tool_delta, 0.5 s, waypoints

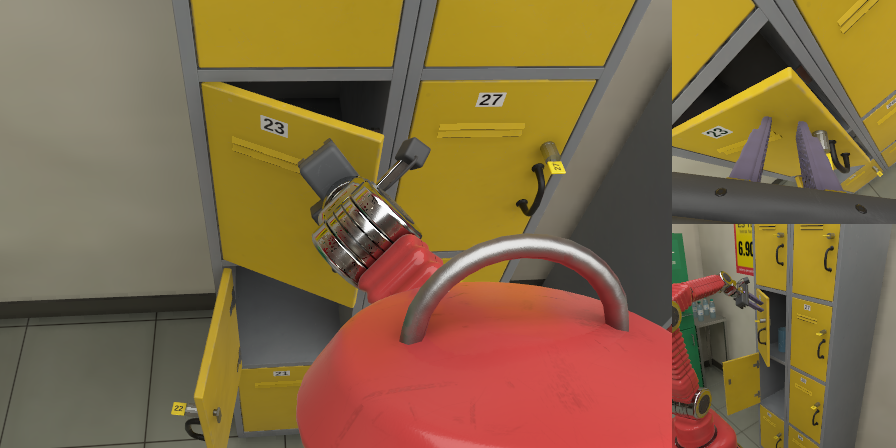R 44 621 580, -5 57 82, 65 64 -40, 32. Camera 1410, 5 78 62, 100 -7 0

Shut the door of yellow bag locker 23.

R547490569520498518499
